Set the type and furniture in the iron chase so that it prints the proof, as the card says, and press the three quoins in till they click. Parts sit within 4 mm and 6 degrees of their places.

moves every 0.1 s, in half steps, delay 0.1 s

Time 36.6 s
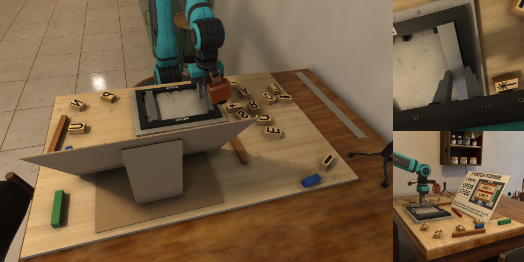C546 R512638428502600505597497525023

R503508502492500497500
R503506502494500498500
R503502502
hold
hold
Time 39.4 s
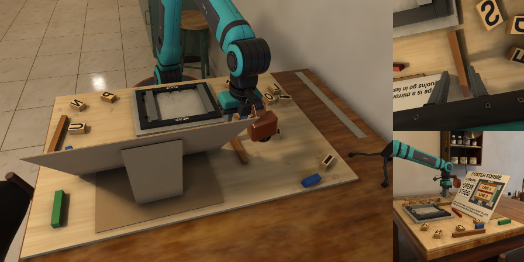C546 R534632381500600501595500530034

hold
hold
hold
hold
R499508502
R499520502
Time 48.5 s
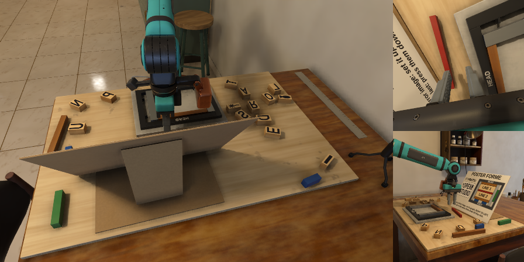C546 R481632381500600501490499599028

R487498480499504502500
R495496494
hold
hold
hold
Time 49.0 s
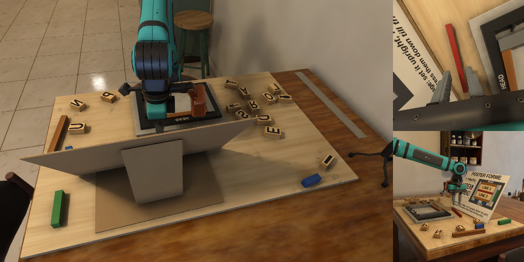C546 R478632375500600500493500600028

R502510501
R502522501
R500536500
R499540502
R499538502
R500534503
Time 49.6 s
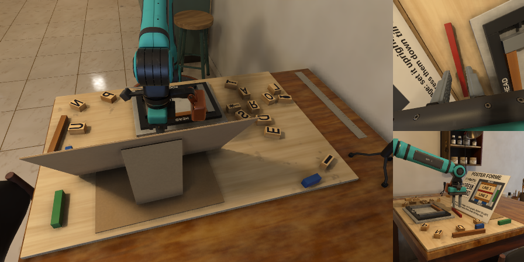C546 R478637375500600500493500600028

R500528503
R499522502
R499518502
R499516502
R499512502
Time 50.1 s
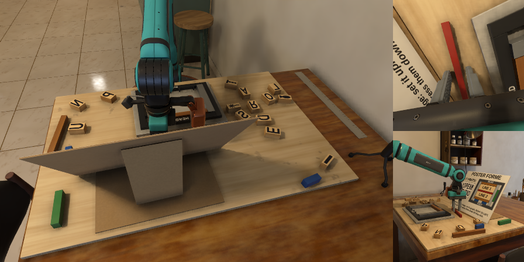C546 R478643375500600500493500600028

R500508503
hold
hold
hold
R499498502500500500472
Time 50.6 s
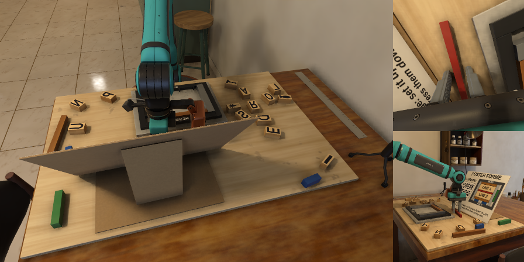C546 R478645375500600500493500600028

hold
hold
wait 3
R500486500
R500476500
R500458503
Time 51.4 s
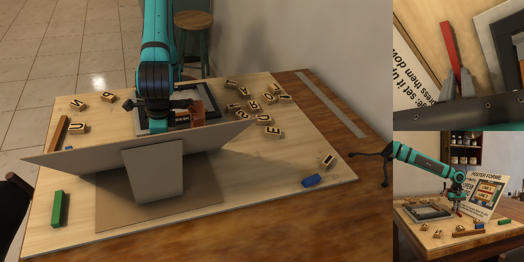C546 R478644375500600500493500600011

R501446508
R506438525498498499500
R512438547500494497500
R521450581500490497500
R528466612501488498500
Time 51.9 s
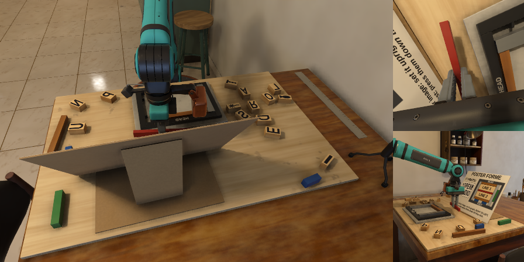C546 R479634379501600500491500600011

R534482634502486497500
R536492644501484496500
R537496646501484496500
R536498641501484496500
R530502619502486497500
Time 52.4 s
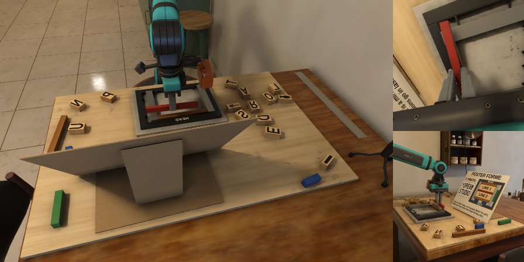C546 R486631406502600500481501598011

R524506591502490497500
R513512555
R508512529
R502510511
hold
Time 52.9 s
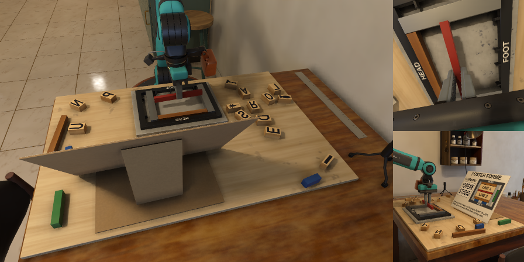C546 R489633421504600501475500597011

hold
hold
R503506502
R505514504
R505518504
R502514501
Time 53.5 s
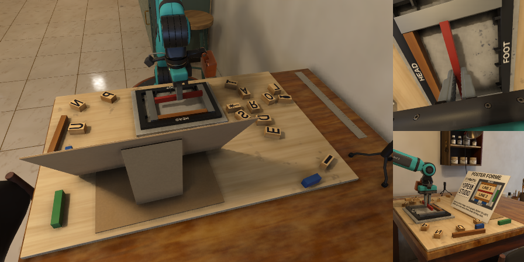C546 R490635421504600501476500597011

R497508500
R494504501
R494506501499498502500
R496512502499498504500
R499520502498500506500
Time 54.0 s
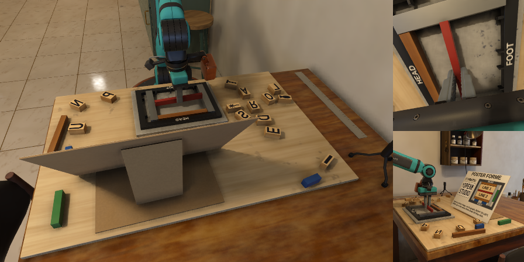C546 R489637421504600501475500597011

R502524501498500506500
R502520501
R502512501
hold
hold
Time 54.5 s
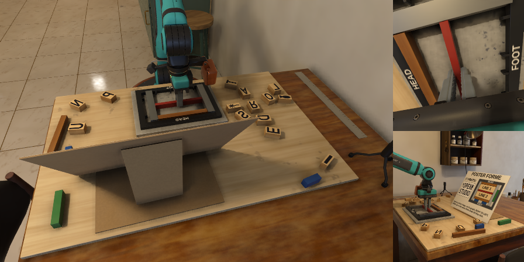C546 R489641421501600500475500597011

hold
R499498502500500500510
R499498502500500500505
hold
hold
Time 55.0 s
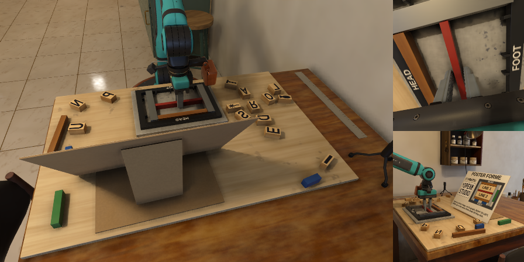C546 R489642421501600500475500597021

R500498503
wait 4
R499488502
R499478502
R496462499500502500500
R490452497500506500500
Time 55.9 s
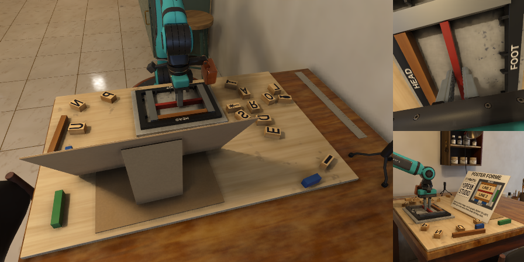C546 R489640421501600500475500597016

R466450489500518500500
R439458478500532500514
R405472466500548500500
R381486455500562500500
R366494448500570503500
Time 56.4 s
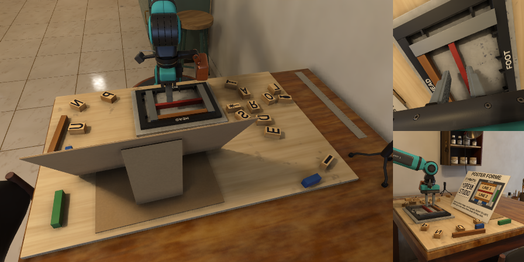C546 R479632417501600500494500600030

R357498446500574503500
R356498445500574503500
R353498446499574502500
R353498446499574502500
R353500446499576502500
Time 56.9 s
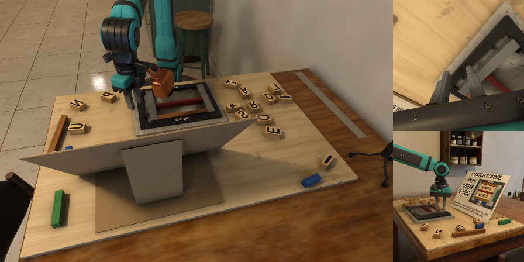C546 R451632405501600500544499590030

R354500444500576503500
R354500444500576503500
R354498444500574503500
R354498444499574502500
R357498446499574502500
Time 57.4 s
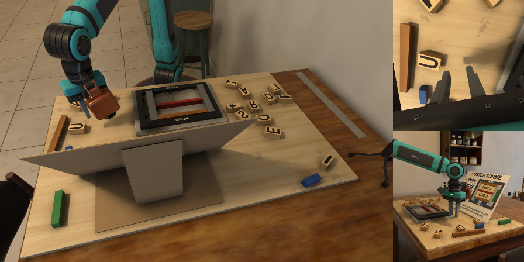C546 R422632393501600500583499555030

R365498450500570503500
R389498458500558503500
R416498468500544503500
R449498481499526502500
R474498491499514502500
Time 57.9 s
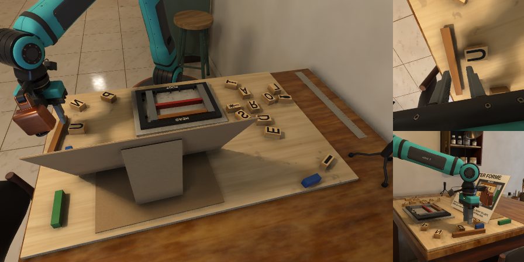C546 R398632383501600500599499516030

hold
hold
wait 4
R504496501
hold
R504496501
